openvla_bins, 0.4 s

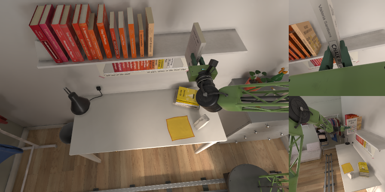R 235 -196 735, -9 -86 50, 100 -9 3, 19. Base. Camera 2093, -2 -50 -87

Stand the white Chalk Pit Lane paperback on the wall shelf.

125 103 146 128 128 128 23 128 128 128
